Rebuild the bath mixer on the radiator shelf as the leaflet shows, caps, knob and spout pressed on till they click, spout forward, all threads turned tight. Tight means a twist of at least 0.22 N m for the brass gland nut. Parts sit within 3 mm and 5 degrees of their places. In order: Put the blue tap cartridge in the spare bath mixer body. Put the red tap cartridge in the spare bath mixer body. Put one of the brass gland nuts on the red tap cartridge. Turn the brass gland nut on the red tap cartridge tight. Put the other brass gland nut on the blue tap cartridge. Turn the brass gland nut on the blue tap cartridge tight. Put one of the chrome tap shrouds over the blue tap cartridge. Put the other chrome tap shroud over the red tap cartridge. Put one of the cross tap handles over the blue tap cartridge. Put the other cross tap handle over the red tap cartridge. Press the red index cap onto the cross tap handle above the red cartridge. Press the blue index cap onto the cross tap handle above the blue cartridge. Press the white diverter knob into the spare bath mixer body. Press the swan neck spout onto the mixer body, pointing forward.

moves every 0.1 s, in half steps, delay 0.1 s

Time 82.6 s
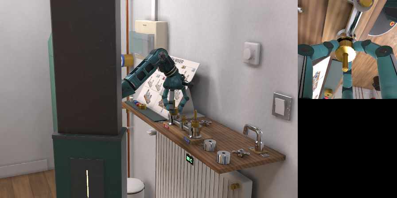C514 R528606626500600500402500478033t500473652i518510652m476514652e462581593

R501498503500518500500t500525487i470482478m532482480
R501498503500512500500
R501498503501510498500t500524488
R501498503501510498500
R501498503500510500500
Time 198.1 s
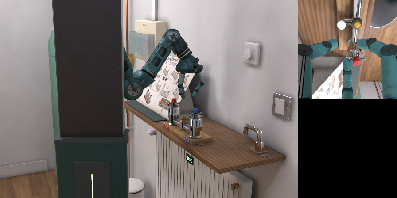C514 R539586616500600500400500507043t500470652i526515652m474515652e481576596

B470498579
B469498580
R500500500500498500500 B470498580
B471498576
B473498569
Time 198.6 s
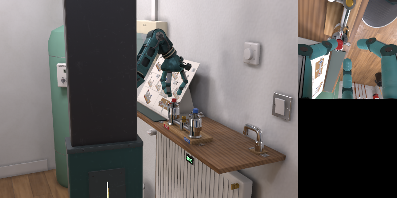C514 R523586623500600500402500478043t500470652i526515652m474515652e473576587

B476498561
R502500501 B481499550
B485499538
B490499525
R501500503 B495500512
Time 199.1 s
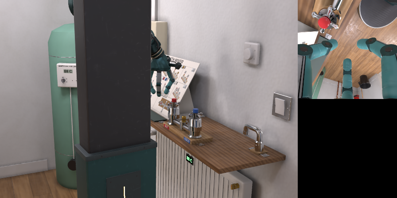C514 R511586624500600500409500458043t500470652i526515652m474515652e469576579

R502500501501502498500 B493500496
B482500477
B467501458
B455502443
R510498485501500503500 B447503434
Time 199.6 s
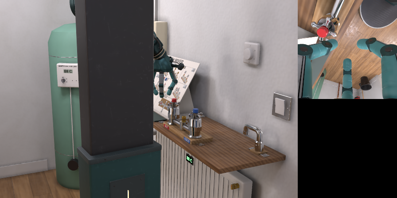C514 R517586617501600500407501462043t500470652i526515652m474515652e474576572

R507498488 B445503433
B449503438
B459502450
B472501465
B487500485
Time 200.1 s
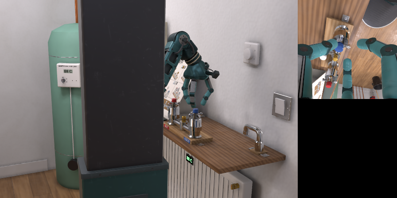C514 R546586577500600501401500483043t500470652i526515652m474515652e493576545

R496502511
hold
hold
hold
R500498494
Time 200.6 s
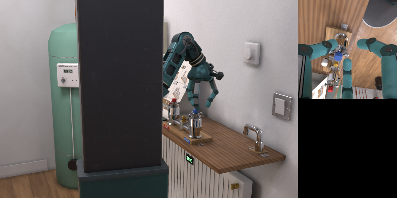C514 R548586574500600500401500486043t500470652i526515652m474515652e494576542

hold
hold
hold
R519504497500514500500
R539506489500526500500
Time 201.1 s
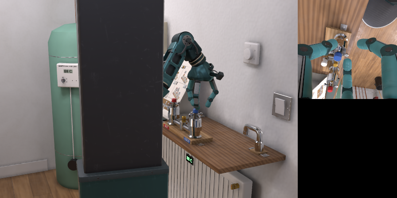C514 R548586573500600500401500486043t500470652i526515652m474515652e494576542

R552506482500534500500
R555506481500538500500
R556506483500538500500
R558508484498538499500
R558508484498538499500
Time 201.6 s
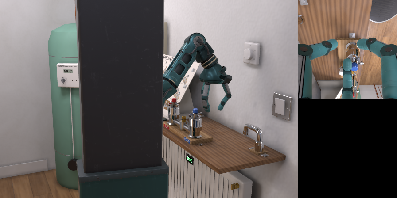C514 R560588569500600500401500514043t500470652i526515652m474515652e501573544

R558508484500538500500
R559508482500538500500
R559508480501538498500
R561506481499538497500
R561508481498538499500
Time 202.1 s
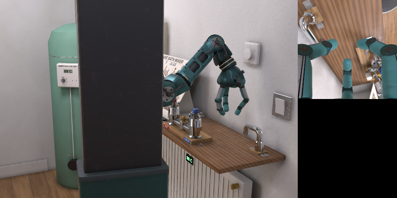C514 R575590565499600500412499547043t500470652i526515652m474515652e511567546

R563508482500538500500
R563508482501538498500
R564506480499538497500
R561508481500538500500
R556506483500534500500
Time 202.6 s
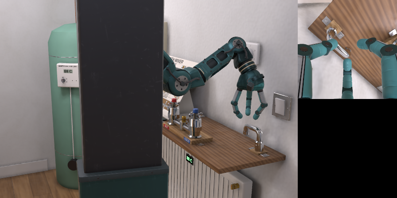C514 R591592560500600500432500574043t500470652i526515652m474515652e524558547

R546506486501526498500
R527502491499514497500
hold
hold
R497500501500500500500
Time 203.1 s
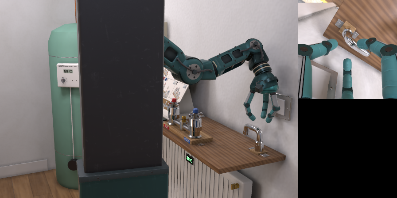C514 R601593557500600500448500585043t500470652i526515652m474515652e532550548

hold
hold
R502518501500502500500
R502538501500504500500
R500554500500506500500
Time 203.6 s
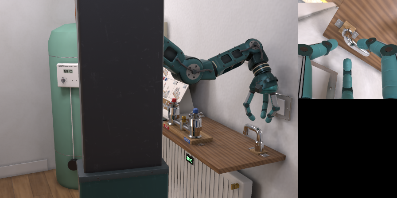C514 R601594557500600500448500586043t500470652i526515652m474515652e532550548

R498558499
R498560499
R500556500
R500544500
R500530500
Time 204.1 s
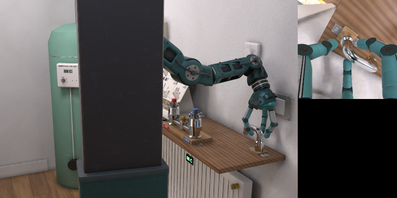C514 R601609557500600500451500587043t500470652i526515652m474515652e532550548

R500516500
hold
hold
hold
Rt500505500i496498500m504498500
hold
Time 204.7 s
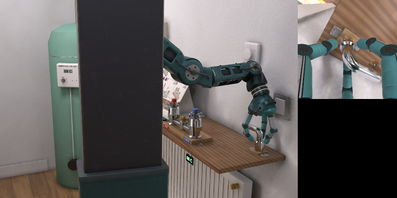C514 R601613557500600500451500587042t500471652i526515652m474515652e532550548

Rt500505500i496498500m504498500
Rt500505500i496497500m504498500
Rt500505500i496498500m504498500
Rt500505500i496497500m504498500
Rt500505500i496497500m504497500
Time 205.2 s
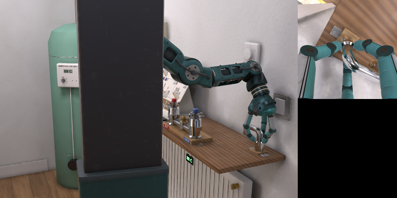C514 R601613557500600500451500587027t500479652i519511653m480511652e532550548

Rt500505500i496497500m504497500
Rt500505500i495497500m504497500
Rt500500499i495497500m505497500
Rt500505498i494496497m506496497
Rt500515492i482489488m518489488
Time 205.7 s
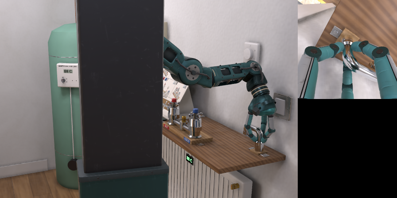C514 R601613557500600500451500587018t500483653i515509654m484509653e532550548

Rt500525486i472484478m528484478
Rt500526484i469482475m531482476
R500488500t500525485i470483476
R500470500
R497454503501498498500
